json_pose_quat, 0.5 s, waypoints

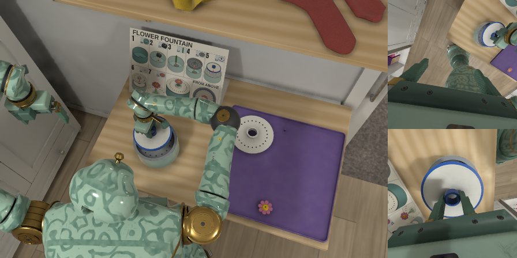R 448 -32 1051, 0 -1 -100, -95 31 0, 35. L 326 218 1367, 0 -1 -100, 2 -100 1, 110. Base. Camera -164 -280 2279, 45 6 -89, 3 -100 -6
{"right": {"position": [0.448, -0.032, 1.051], "rotation": [0.001, 0.588, -0.809, 0.002], "gripper": 0.035}, "left": {"position": [0.326, 0.218, 1.367], "rotation": [0.007, 1.000, 0.008, 0.002], "gripper": 0.110}, "base": [0.000, 0.000, 0.000]}

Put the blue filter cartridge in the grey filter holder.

{"right": {"position": [0.447, -0.032, 1.009], "gripper": 0.025}}
